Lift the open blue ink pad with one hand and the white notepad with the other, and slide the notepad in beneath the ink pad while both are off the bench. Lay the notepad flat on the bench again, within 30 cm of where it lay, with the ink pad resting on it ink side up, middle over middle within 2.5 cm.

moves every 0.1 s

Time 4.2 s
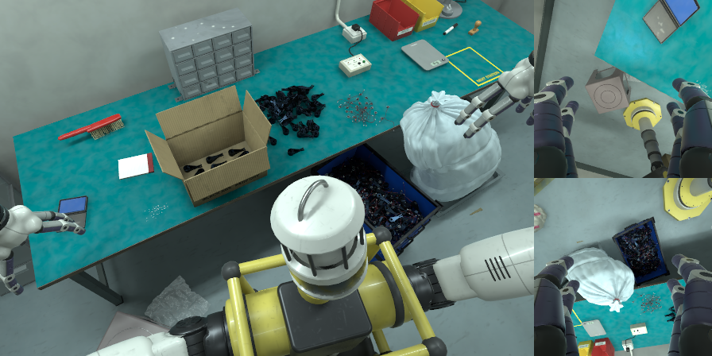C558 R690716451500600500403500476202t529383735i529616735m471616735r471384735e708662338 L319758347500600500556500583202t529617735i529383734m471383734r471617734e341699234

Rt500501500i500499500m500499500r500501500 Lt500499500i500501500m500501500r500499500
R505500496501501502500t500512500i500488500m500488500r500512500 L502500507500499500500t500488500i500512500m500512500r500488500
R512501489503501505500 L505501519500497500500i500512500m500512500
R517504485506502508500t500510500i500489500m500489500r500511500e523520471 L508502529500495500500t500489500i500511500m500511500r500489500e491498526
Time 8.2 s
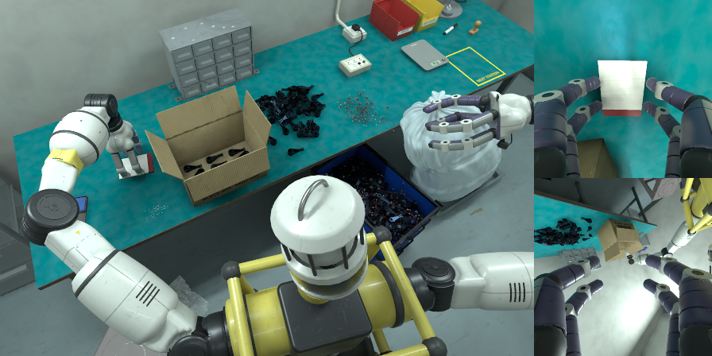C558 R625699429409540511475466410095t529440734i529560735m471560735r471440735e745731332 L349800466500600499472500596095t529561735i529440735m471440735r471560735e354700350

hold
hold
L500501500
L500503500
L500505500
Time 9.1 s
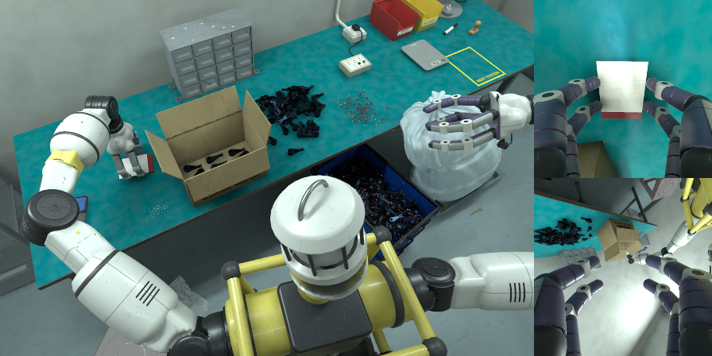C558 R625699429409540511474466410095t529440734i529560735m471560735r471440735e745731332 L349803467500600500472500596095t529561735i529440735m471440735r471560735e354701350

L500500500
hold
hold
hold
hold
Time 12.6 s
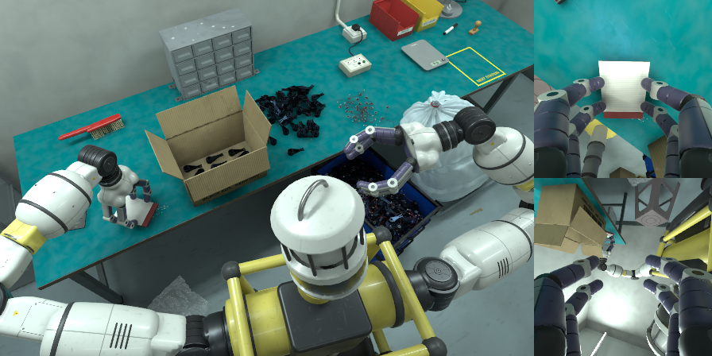C558 R565717400411542483527519406095t529440734i529560735m471560735r471440735e731755386 L363799407499600502529498596075t529549734i529449735m471449735r471554734e330704294

R477498485507496499500 L504506479498505499500
R488499492 L502506489
R497500498500499500500 L501507497
L500506501499500499500
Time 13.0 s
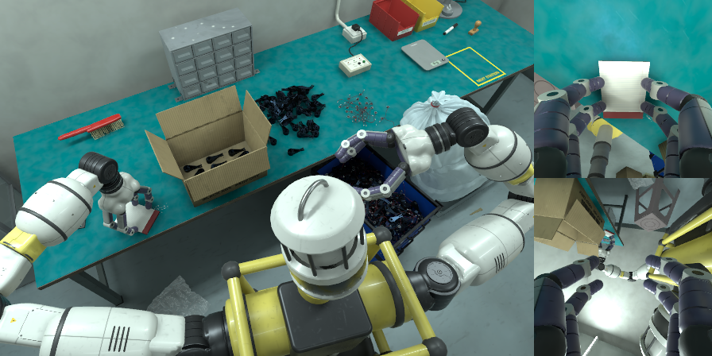C558 R561716397412544483530523407095t529440734i529560735m471560735r471440735e725755396 L364802403500600501532499595075t529549734i529449735m471449735r471554734e328708290

L499503501499500499500
R501500500500500501500 L499501500
hold
R500500500
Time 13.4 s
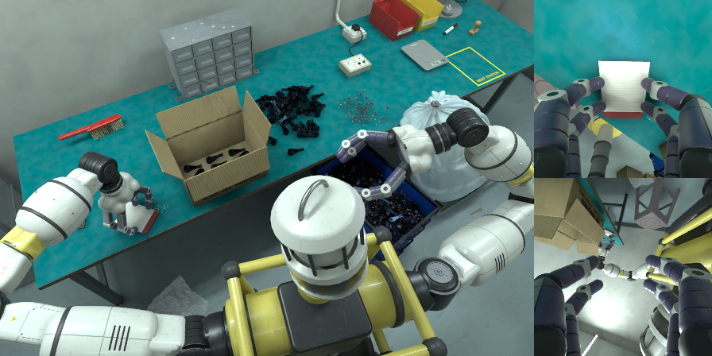C558 R561716397411543483530524407095t529440734i529560735m471560735r471440735e725755395 L364802403500600500532500595075t529549734i529449735m471449735r471554735e328707291

L500501500
Lr500452486
Lt500480495i500531491m500532491r500465491
Lt500500499i500506498m500506498r500491498
Lt500515501i500488500m500488500r500510500
Lt500518501i500484500m500484500r500513500
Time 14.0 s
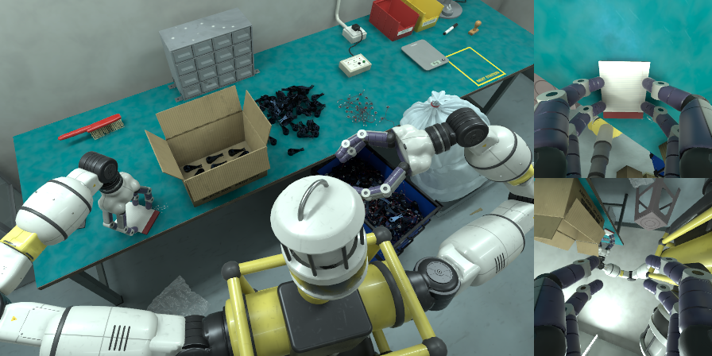C558 R561716397411543483530524407095t529440734i529560735m471560735r471440735e725755395 L364803403500600500532500595085t529556734i529446734m471445734r471556734e328707291

Lt500516501i500481500m500482500r500515500
Lt500506500i500491500m500492500r500508500
L500500500t500500499i500498500r500501500
L500499500i500502500m500501500
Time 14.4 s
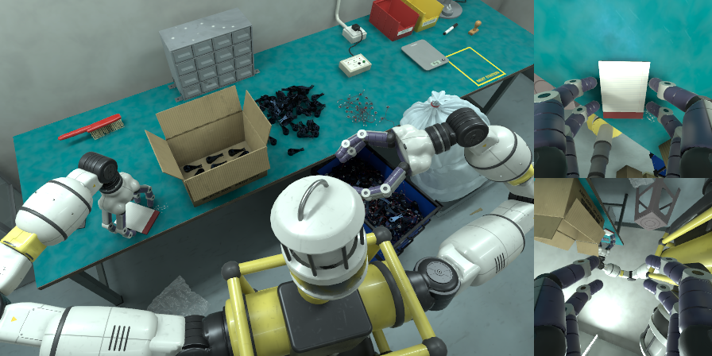C558 R561716397411543483530524407095t529440734i529560735m471560735r471440735e725755395 L364803403500600500532500595108t529566735i529432735m471433735r471567734e328708291

L500493500t500499500
L500486500m500501500
L500478500
L500475500
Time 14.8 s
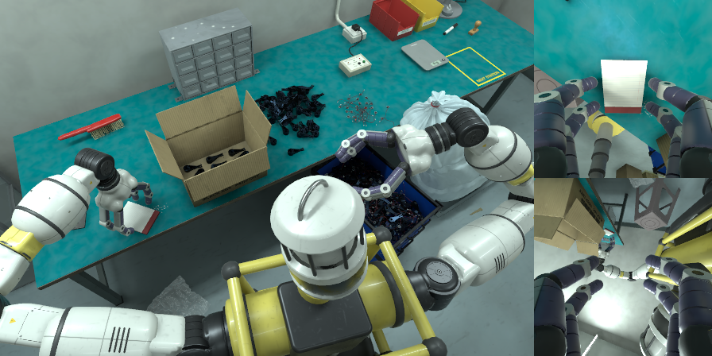C558 R561716397411543483530524407095t529440734i529560735m471560735r471440735e725755395 L364795403500600501532499595107t529566735i529434735m471434735r471566735e329706290

L500483500
L500495500
hold
hold
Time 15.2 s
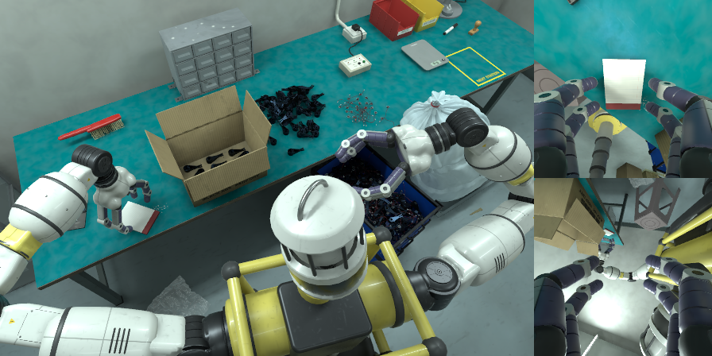C558 R561716397411543483530524407095t529440734i529560735m471560735r471440735e725755395 L364793403501600500532500595107t529566735i529434735m471434735r471566735e329704290

hold
R500496500 L500497500e502493499
R500491499e498494503 L500491500e505480498
R501485499e497488503 L500484500e508468498
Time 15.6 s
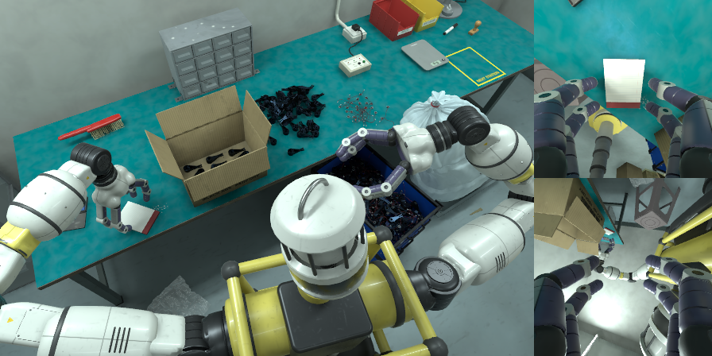C558 R561714397411543483530524407095t529440734i529560735m471560735r471440735e724754396 L364791403501600500532500595107t529566735i529434735m471434735r471566735e331700289

R501481500e498484502 L501480500e509462498
R500476500e496481504 L500476500e510460497
R500475500e495480505 L500475500e509463497
R500479500e497481503 L500478500e506469498
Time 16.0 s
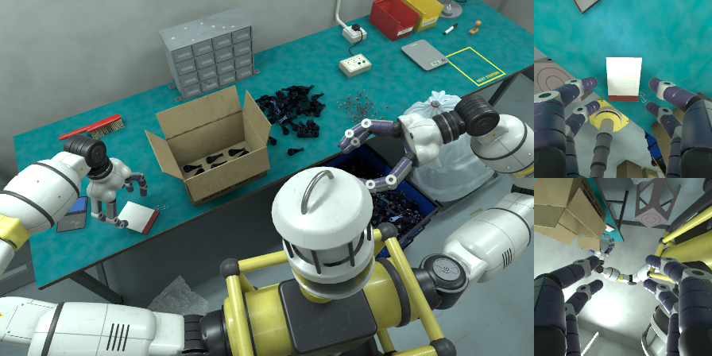C558 R561703396411543483530524407095t529440734i529560735m471560735r471440735e723746398 L364779403500600500532500595106t529566735i529434735m471434735r471566735e335684289

R499481500e499481500 L500481500e505472498
R499482500e500482499 L500482500e505473499
R500483500e500484500 L500482500e504475499
R500481501e499483500 L499481500e504474498
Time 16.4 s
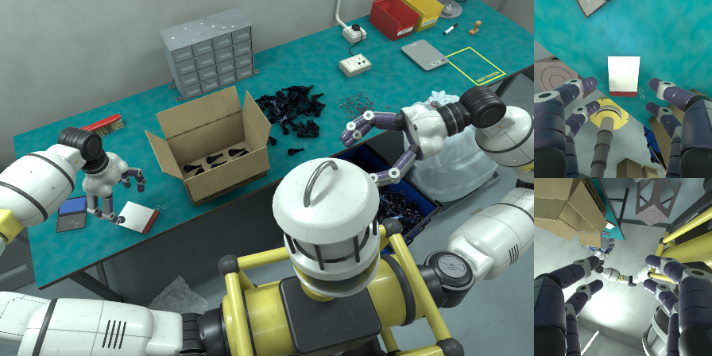C558 R561695397411543483530523407095t529440734i529560735m471560735r471440735e722739398 L364771403500600500532500595106t529566735i529434735m471434735r471566735e337672289

R500481500e500481499 L500481500e504474499
R501483499e500482499 L501482500e503476499
R500481500e500482500 L500481501e504474499
R500481500e499481500 L500481500e504474500
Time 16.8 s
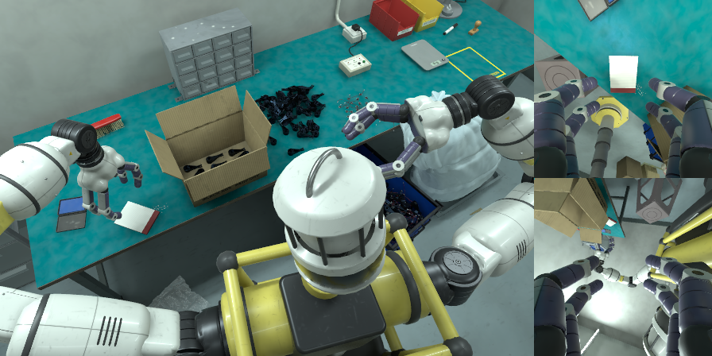C558 R561688397411543483530524407095t529440734i529560735m471560735r471440735e722731398 L364764403501600500532500595106t529566735i529434735m471434735r471566735e339660289

R500482500e499482500 L500482500e503475500
R500480501e499480500 L500480500e504473499
R500480501e499480501 L500479500e504473499
R500479500e499480501 L500479500e504473500
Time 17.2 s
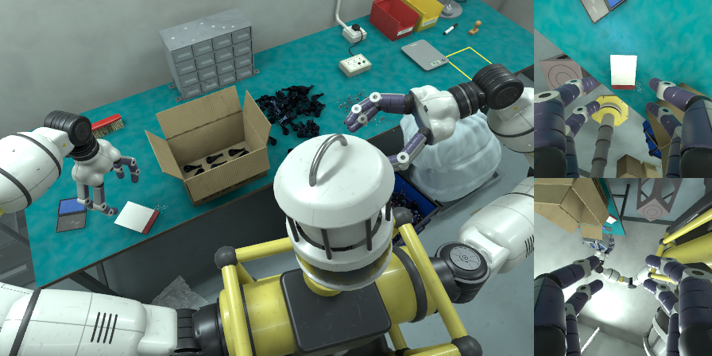C558 R561678397411543483530524407095t529440734i529560735m471560735r471440735e722723398 L364754403500600500532500595106t529566735i529434735m471434735r471566735e341649289

R500479500e499480501 L500480500e504473500
R500481500e500481500 L500482500e505473500
R500484500e501483498 L500485500e504474501
R500490500e502487497 L500490500e503479501
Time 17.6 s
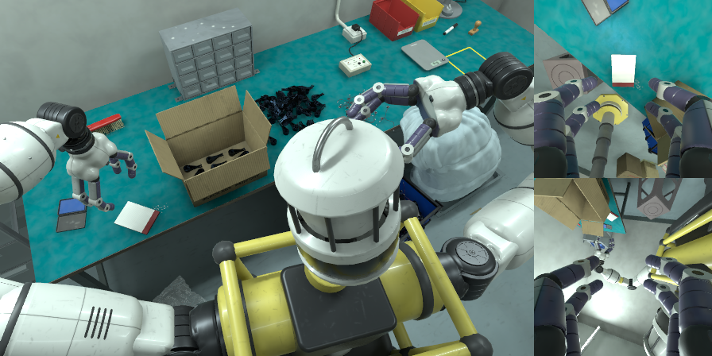C558 R561670397411543483530524407095t529440734i529560735m471560735r471440735e721714398 L364747403501600500532500595106t529566735i529434735m471434735r471566735e342638289

Le503488501
hold
hold
hold
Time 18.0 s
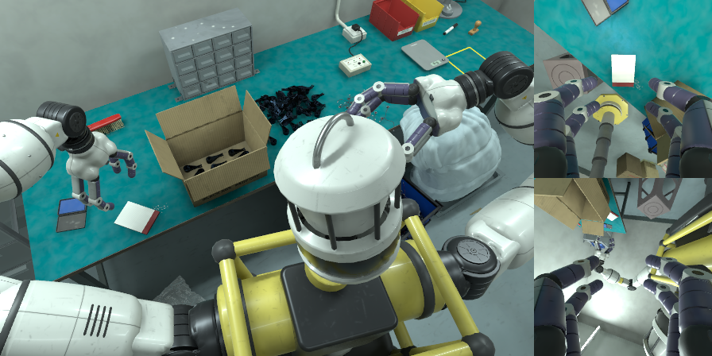C558 R561670397411543483530524407095t529440734i529560735m471560735r471440735e722713397 L364747403500600500532500595106t529566735i529434735m471434735r471566735e343635290

L500498500
R498501500 L499499500t500506500i500494500m500494500r500506500
R489508501501500499500 L496501501500501500500t500510500i500490500m500491500r500510500
R478515502503500498500 L493502501500503500500i500491500m500491500r500509500
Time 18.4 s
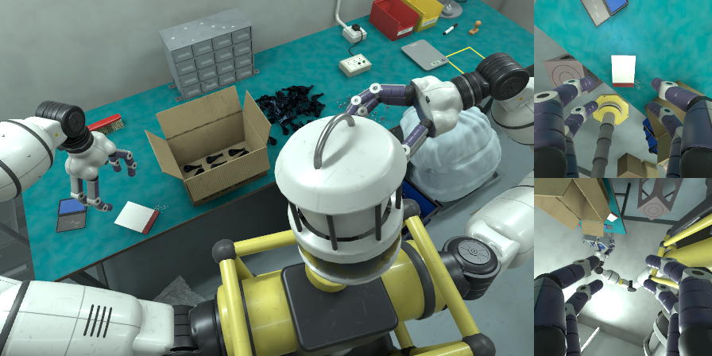C558 R558673397412544483530524408095t529440734i529560735m471560735r471440735e721713399 L363747403500600500534500594120t529573735i529427735m471428735r471573735e343635290

R466523502505500497500 L489503502500504500500
R459528501505500497500 L487504503500504500500
R456530499505501497500 L486505503501504500500
R456530499505502497500 L485505503501505500500
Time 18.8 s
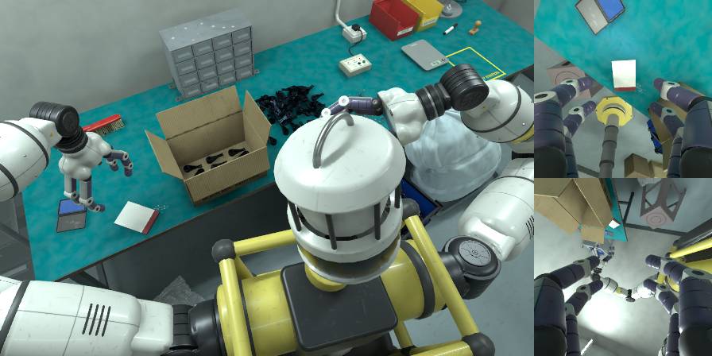C558 R543683397414549486532529410095t529440734i529560735m471560735r471440735e709714412 L358748404500600500539500592125t529575735i529425735m471425735r471575735e341637290

R455530496505502497500 L485504503501505500500
R455529496505502498500 L485504503501505500500
R455529494505503498500 L485505503500505500500
R455528493505503498500 L485505502500505500500
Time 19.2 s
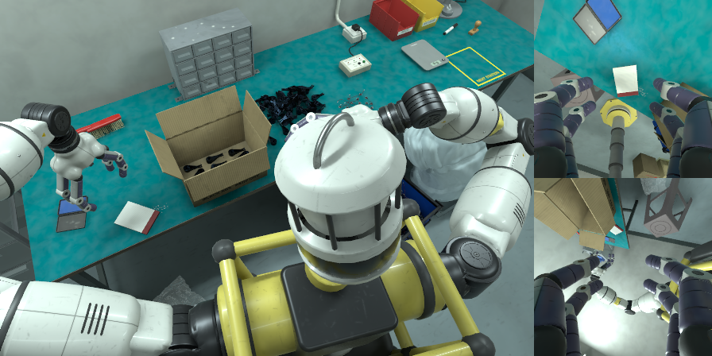C558 R520699395416554491531534411095t529440734i529560735m471560735r471440735e692712426 L351750405501600499548500588125t529575735i529425735m471424735r471575735e339640291

R453528492504503499500 L485505503501505501500
R454528491503503499500 L484505503501506501500
R455527490503503499500 L485505503501506501500
R455526490504504499500 L484506503501505500500
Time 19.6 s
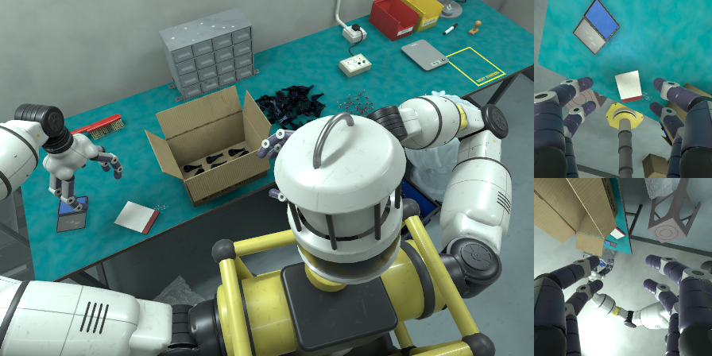C558 R500711392418557497529537412095t529440734i529560735m471560735r471440735e670711438 L344753407500600500555500583125t529575735i529425735m471424735r471575735e338643292

R453527489503504499500 L484506503501505500500
R453526488502504499500e441498518 L484506502501506500500
R454526488502504499500 L485505503501506501500
R454525488502504499500 L485505503501506501500
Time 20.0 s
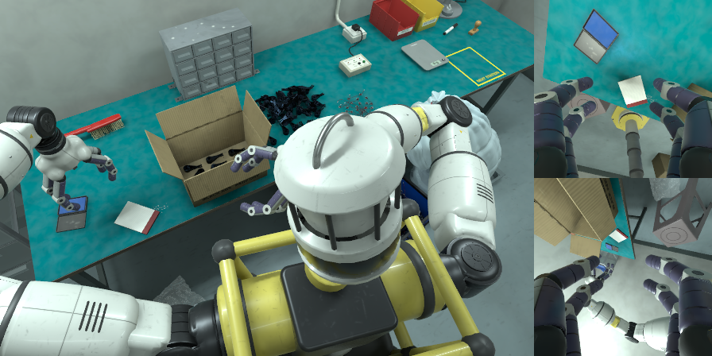C558 R479723387419559503525539411095t529440734i529560735m471560735r471440735e644711446 L337755408500600500563500578125t529575735i529425735m471424735r471575735e336646292

R453526488502504499500 L484506504501506500500
R452526488501504500500e438509504 L483507503501506500500
R453525487501504500500e441509501 L483507503501506501500
R454525488501505500500e441512498 L485506503501507501500
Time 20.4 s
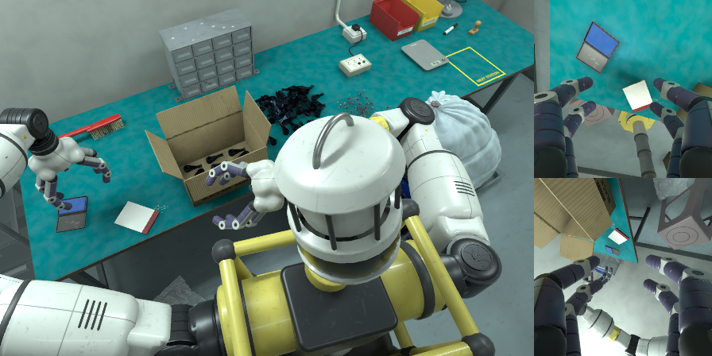C558 R461733382420560508521540411095t529440734i529560735m471560735r471440735e616714448 L331758409501600500569500572125t529575735i529425735m471424735r471576735e335650294

R454524489500505501500e444513494 L484506504501507501500
R452526488500505501500e444517491 L483508503500507500500
R452525488499505501500e444516487 L483508503500507500500
R453525489499505501500e449517486 L483508503501506501500
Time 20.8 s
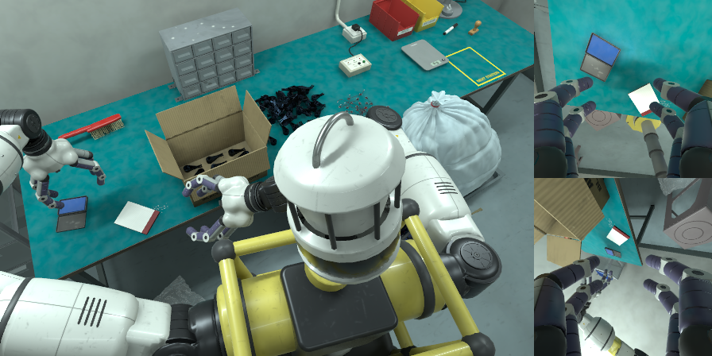C558 R438745377421560514514539409095t529440734i529560735m471560735r471440735e591720444 L323762410501600499578500562125t529575735i529425735m471424735r471576735e334652296

R452526490498506501500e451519484 L483508503501507501500
R451526491498506501500e453519482 L482508504501508501500
R452525493497507502500e456520480 L482510504501508501500
R453525494497507502500e460522479 L482510503501508501500
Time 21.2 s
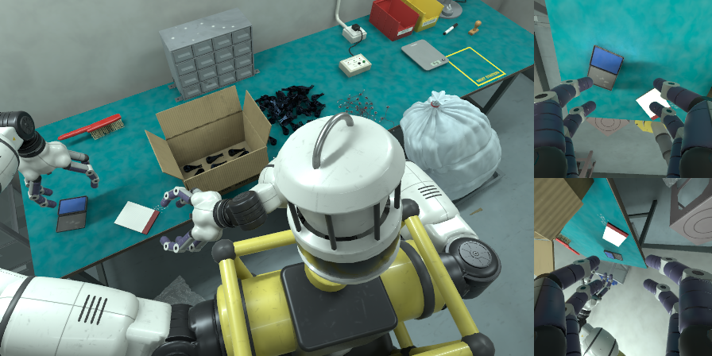C558 R417756373423561519504535406095t529440734i529560735m471560735r471440735e570727436 L315766412501600500585500552125t529575735i529425735m471424735r471576735e332656298

R453525497496507503500e464523478 L482510503501508501500
R452526500495508503500e467524477 L481511504501508501500
R452527504494509504500e470525476 L480513504500509500500
R453527508493509504500e474526476 L480513504500509501500
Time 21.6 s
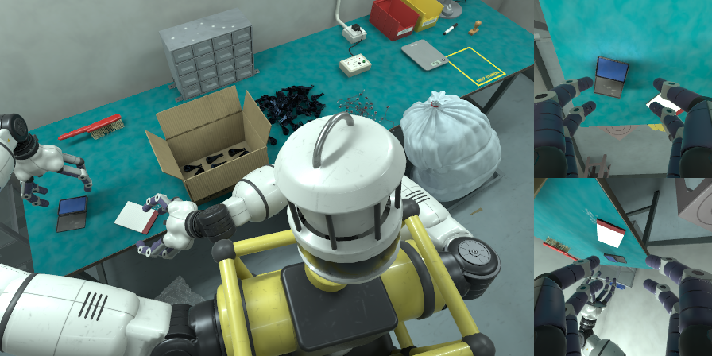C558 R395768374424560524492527404095t529440734i529560735m471560735r471440735e554736426 L306771414501600499592499540125t529575735i529425735m471424735r471576735e331660301

R458525514492509504500e480526479 L482514503501509501500
R464522519491509504500e487529481 L484513503501508501500
R468521527490510505500e493536481 L484513503501509501500
R472521537489510506500e499533485 L484515504501509501500
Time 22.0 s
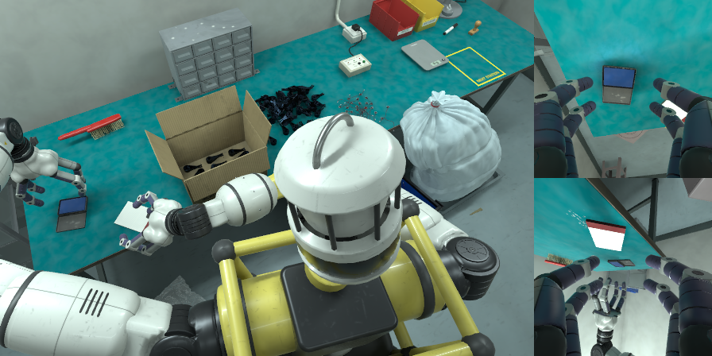C558 R380777383425561526477512403095t529440734i529560735m471560735r471440735e545747416 L299777415501600500596499526125t529575735i529425735m471424735r471576735e331664305

R480519540489509505500e504525492 L487515503500507501500
R488514537491508505500e507517497 L490511502500505501500
R495508526495505504500 L495506501501503501500
R499503512 L498501500501501501500
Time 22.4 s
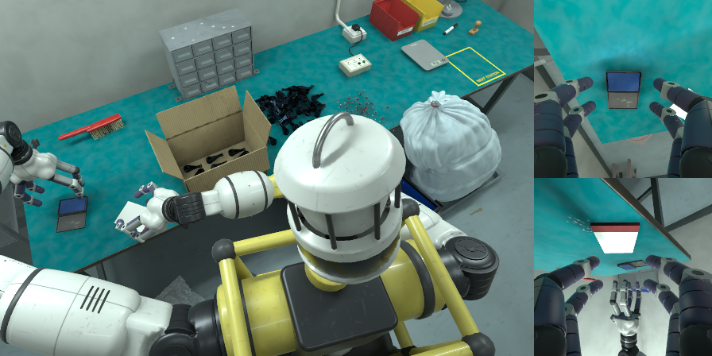C558 R375782395425561525468500405095t529440734i529560735m471560735r471440735e546754414 L295781416501600500598499520125t529575735i529425735m471424735r471576735e330667307

R501501503500501501500 L500501499
hold
hold
R500504502 L500506500
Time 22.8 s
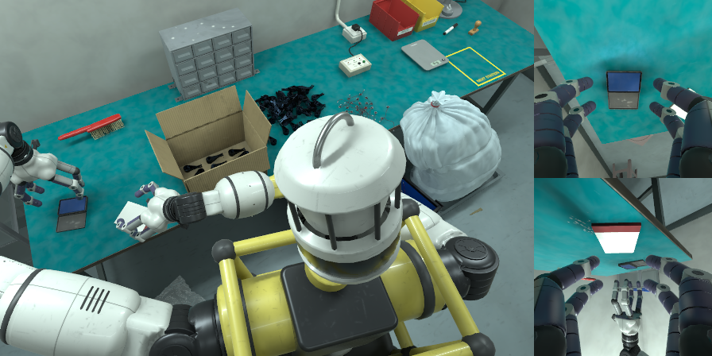C558 R375783396425560526468500405095t529440734i529560735m471560735r471440735e547755414 L295781416500600500598500520125t529575735i529425735m471424735r471576735e330667307

R500510506 L501515499
R500518509 L501527499
R500523508 L500534499
R500523504 L500534499
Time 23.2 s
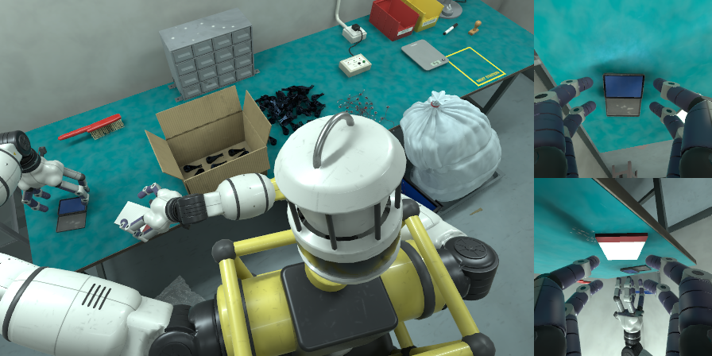C558 R375789399425561526467500405095t529440734i529560735m471560735r471440735e549758413 L296791415500600500598500520125t529575735i529425735m471424735r471576735e330670309

R501520502500501501500 L500530499
R501516501e503507498 L500524499
R500512501 L500517500
R500506501 L500509500
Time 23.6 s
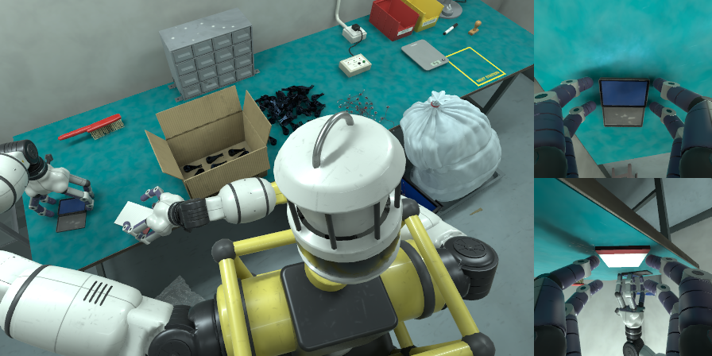C558 R375797399424560527467500406095t529440734i529560735m471560735r471440735e550762412 L296803415500600500598500520125t529575735i529425735m471424735r471576735e329673312

L500503500
hold
R500500500
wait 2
L500501500
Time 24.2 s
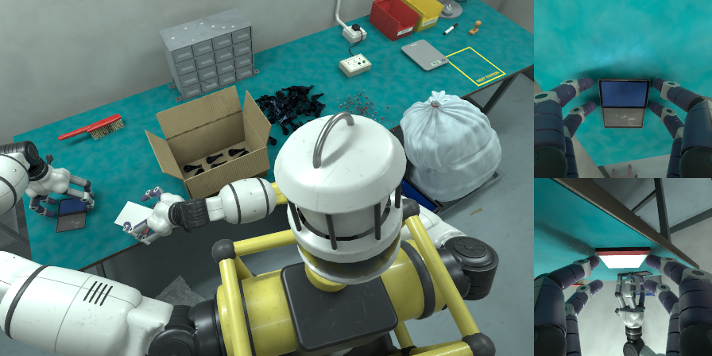C558 R375797399425560527467500406095t529440734i529560735m471560735r471440735e550762412 L296803415500600500598500520125t529575735i529425735m471424735r471576735e329674311

R500501500
L500501500
R500500500 L500501500
Rt500501500i500499500m500499500r500501500 L500502500t500499500i500501500m500501500r500499500
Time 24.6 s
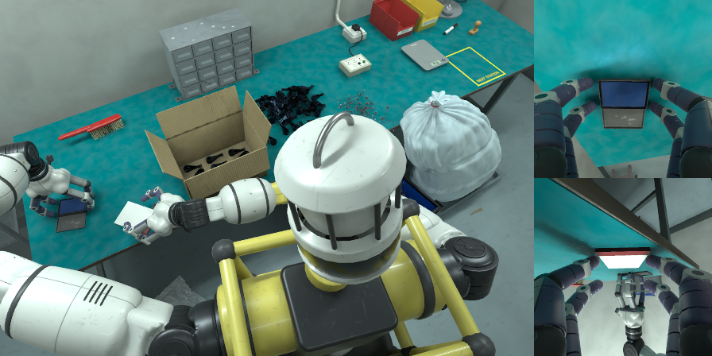C558 R375797399425560527467500406095t529440734i529560735m471560735r471440735e550762412 L296804415500600500598500520125t529575735i529425735m471424735r471576735e329674312

R500500500t500512500i500488500m500488500r500512500 Lt500488500i500512500m500512500r500488500
hold
Rt500512500i500488500m500488500r500512500 Lt500489500i500512500m500512500r500488500
Rt500501500i500496499m500496499r500504499 Lt500504500i500503500m500512500r500489500
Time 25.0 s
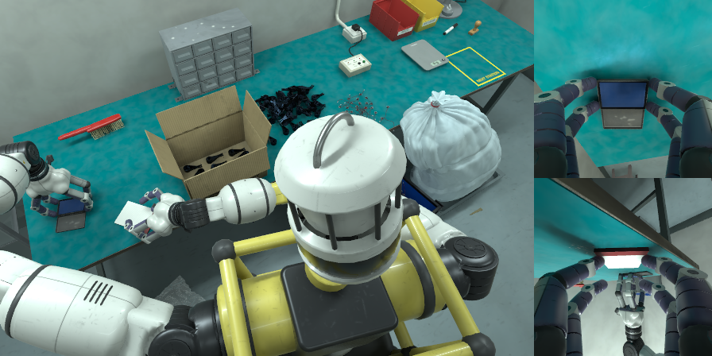C558 R375797399425560527467500406075t529450735i529551735m471548735r471452735e550762412 L296804415500600500598500520107t529565735i529433735m471433735r471566735e329674312

Rt500511498i500482496m500484496r500516496 Lt500489498i500519498m500517498r500483498
R500501500t500523493i500465489m500469490r500531490 Lt500476496i500536494m500533494r500466494
Rt500530491i500456486m500462487r500538487 Lt500466494i500548490m500546490r500452490
Rm500474491r500526491 Li500547490r500452490
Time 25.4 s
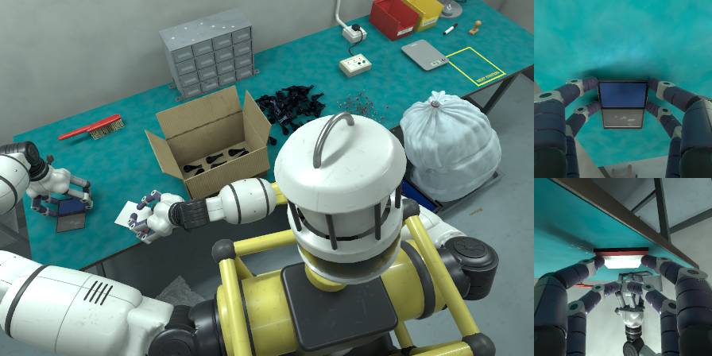C558 R375797399424560527467500406075t529450734i529550735m471515724r471485724e550762412 L296804415500600500598500520103t529564734i529435734m471436734r471565734e329674312

Rt500527492i500460487m500493498r500507498
Rt500521494i500468491m500510505r500490505
Rt500515496i500476494m500518507r500482507
Rt500510497i500484496m500522507r500478507
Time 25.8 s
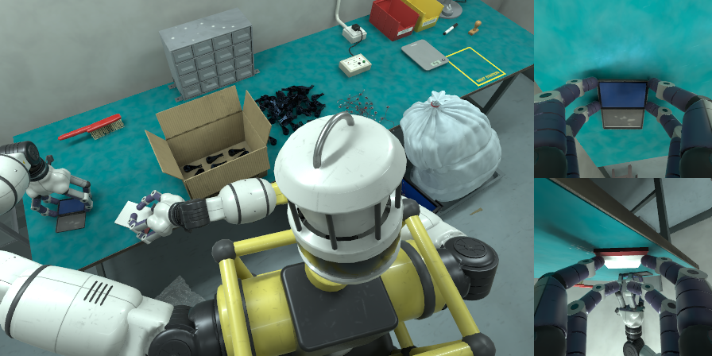C558 R375797399424560526467500406075t529450734i529550735m471524728r471476728e550762412 L296804415500600500598500520103t529564734i529435734m471436734r471564734e329674312

Rt500507498i500488497m500519505r500481505
Rt500517496i500475493m500499499r500501499
Rt500528492i500460487m500478492r500522492
Rt500530492i500457486m500473490r500527490
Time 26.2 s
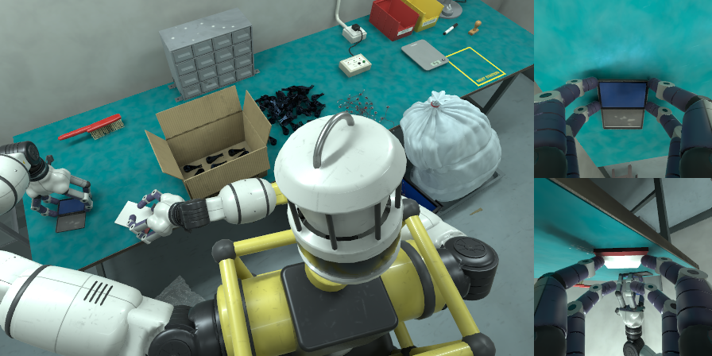C558 R375797399424560526467500406075t529449734i529550735m471521727r471479727e550762412 L296804415500600500598500520103t529564734i529435734m471436734r471564734e329674312

Rm500482494r500518494
Ri500456486m500494499r500505499
Rm500500501
hold
R500495500 L501495500
R501486499 L503486499
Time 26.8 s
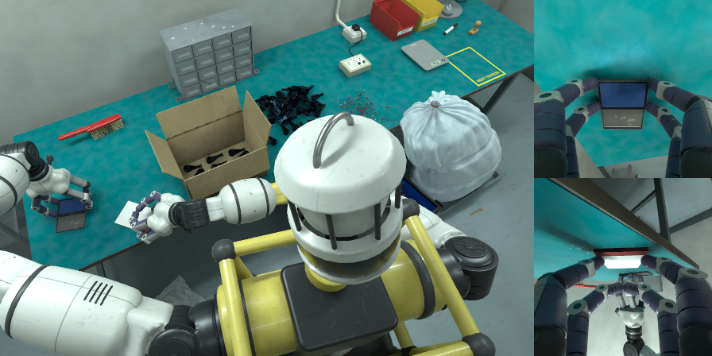C558 R375797399424560526467500406075t529449734i529550735m471512724r471488724e550762412 L296803415500600500598500520103t529564734i529435734m471436734r471564734e329674312

R504478497 L508477499500496500500
R507474495 L514473499500491500500
R509477493e501490507 L520475499500487500500
R511482491 L524479498499484500500
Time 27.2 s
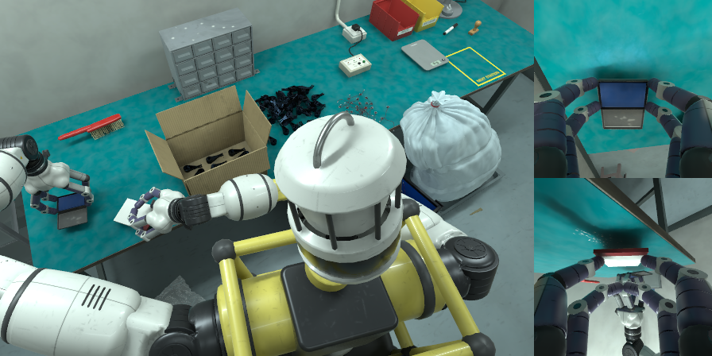C558 R378787398424560526467500406075t529449734i529550735m471512724r471488724e550758414 L301793415500600501595500532103t529564734i529435734m471436734r471564734e330668307

R513485490501501500500 L527482497499482499500
R514488490 L530484497499482499500
R514491489 L531488497499482499500
R514494488 L532490498499482499500
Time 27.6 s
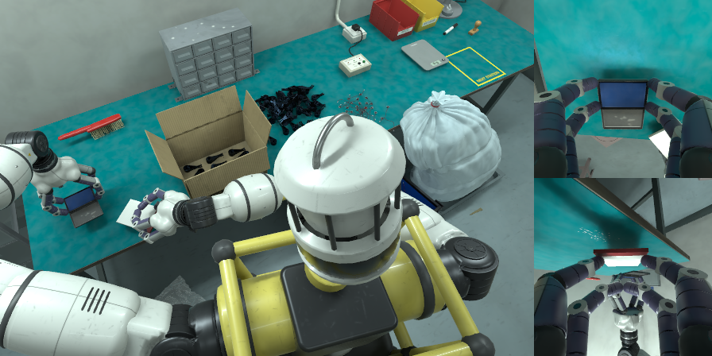C558 R383782394425560528466500406075t529449734i529550735m471512724r471488724e553758416 L312787413499600501584500554103t529564734i529435734m471436734r471564734e332660304

R515496489500501500500 L532492497500482499500e504489497
R515498488500501501500 L533494496499482498500e503491496
R516499488 L534496496499482498500e505489500
R515501488 L533497498500483499500
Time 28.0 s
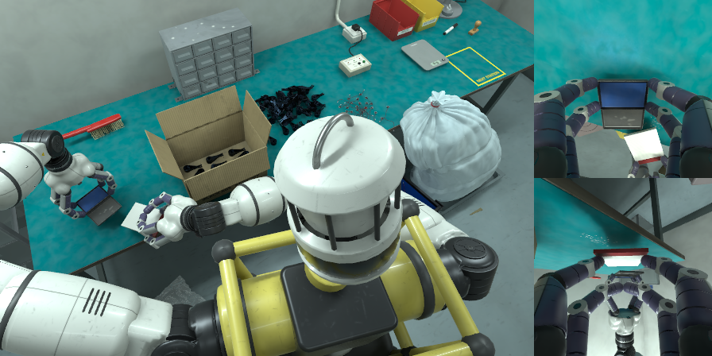C558 R390780389424559528465500406075t529449734i529550735m471512724r471488724e556761417 L327784412499600501565500576103t529564734i529435734m471436734r471564734e334654303

R515503489e506503502 L531499497500483499500
R513504490500501500500e505503501 L528501497499484498500
R511504491 L523503498499487498500
R508504493 L517503498500490499500
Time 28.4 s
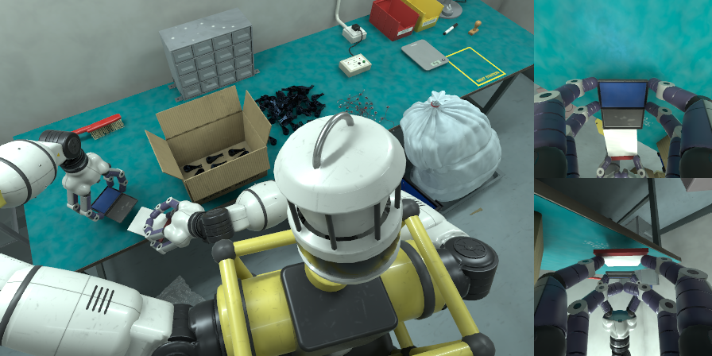C558 R397782384424558529464500407075t529449734i529550735m471512724r471488724e559763418 L341784411499600500541500591103t529564734i529435734m471436734r471564734e337649305

R504502496 L510502499500494499500
hold
hold
R500500500
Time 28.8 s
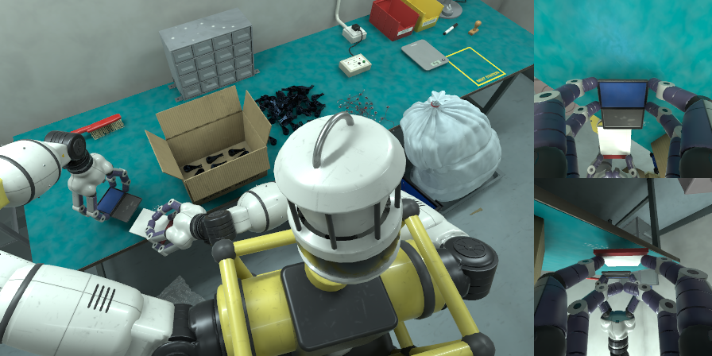C558 R398783383424559529464500407075t529449734i529550735m471512724r471488724e559763418 L343785411499600500535500594103t529564734i529435734m471436734r471564734e338648305

hold
R497500503 L501500500500500499500
R491500508501500501500 L503500499
R483500513 L505500498
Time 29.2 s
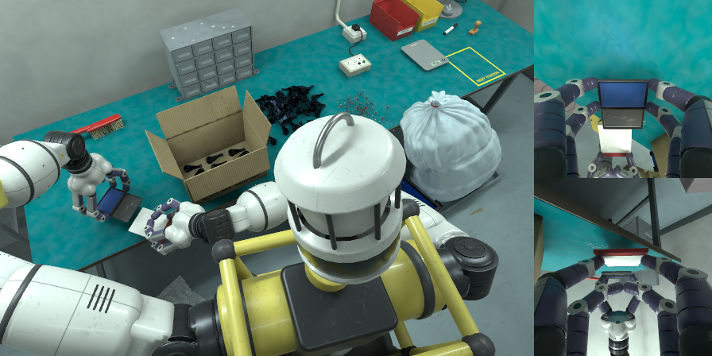C558 R396783385424558529464500407075t529449734i529550735m471512724r471488724e559763417 L344785411500600500536500593103t529564734i529435734m471436734r471564734e338648305

R477500517e491493498 L507499497
R473499519500500501500e489491498 L507499497
R472499520e488492496 L506500497
R474499518e488494495 L505500498
